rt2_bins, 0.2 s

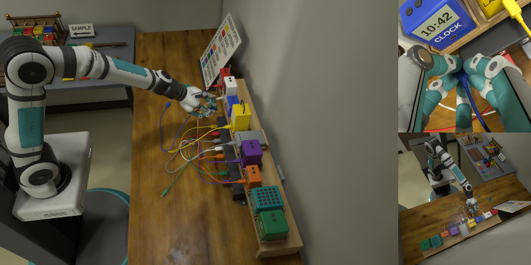R 661 230 125, 76 2 -65, -65 -2 -76, 9, tips 0 -19 144, 11 -4 146, 7 7 144, -6 6 145, -12 -4 146. Base. Camera 512 -505 906, 9 62 -78, 99 -13 1

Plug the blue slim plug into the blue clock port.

0 129 128 128 128 128 128 255 128 128 128 128 128 128 128 128 128 128 128 128 129 127 128 128 128 128
